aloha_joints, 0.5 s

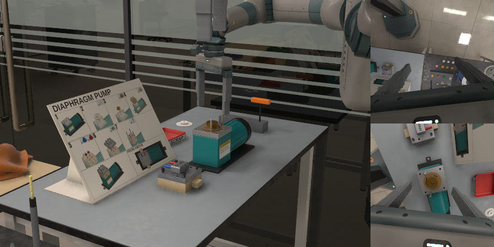R joints 87 51 -95 122 -95 85 21, 507 -242 198, 0 0 -100, 77 -63 0, 116. L joints 8 122 14 115 129 -94 29, 377 460 533, 0 0 -100, 0 100 0, 128. Torso joints 793. Base. Camera 205 1347 640, 23 -93 -30, -97 -24 0
[0.142, 2.136, 0.239, 2.013, 2.246, -1.646, 0.498, 1.00, 1.522, 0.883, -1.657, 2.127, -1.667, 1.480, 0.366, 0.91, 0.793, 0.000, 0.000, 0.000]

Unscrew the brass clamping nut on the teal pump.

[0.143, 2.134, 0.237, 2.016, 2.244, -1.645, 0.500, 1.00, 1.521, 0.881, -1.657, 2.123, -1.665, 1.480, -0.287, 0.91, 0.794, 0.000, 0.000, 0.000]
